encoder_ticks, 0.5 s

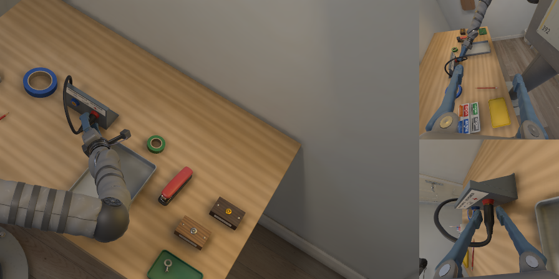R joints 76 72 -120 104 -126 -14 84, 534 -293 66, 62 62 -48, 3 -63 -77, 35. L joints 46 45 -25 125 -96 102 -76, 365 87 368, -19 -81 -55, -93 33 -17, 124. Camera -179 -781 1508, 52 7 -85, 43 -88 19
2915,2871,680,3231,611,1884,3008,35,2576,2564,1767,3471,959,3206,1183,124

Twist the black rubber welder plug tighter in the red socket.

2915,2869,678,3228,612,1875,3014,0,2577,2564,1767,3471,959,3206,1183,124
